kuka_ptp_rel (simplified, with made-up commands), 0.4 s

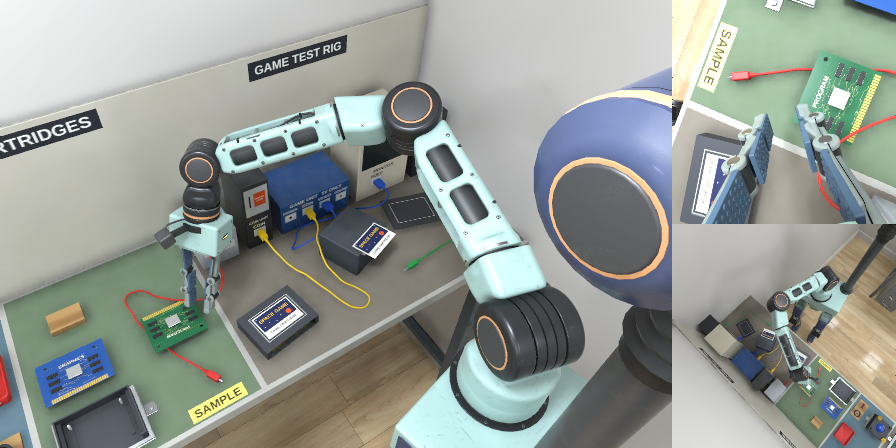R joints 28 71 72 87 -50 66 -68, 539 206 124, -14 31 -94, 91 41 -1, 28. Torso joints 438. Base. Camera -37 451 965, 46 -50 -73, -71 -70 3

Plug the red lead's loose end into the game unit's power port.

PTP_REL {A1 -7.53, A2 3.93, A3 2.60, A4 -7.51, A5 -1.89, A6 12.95, A7 -24.66}
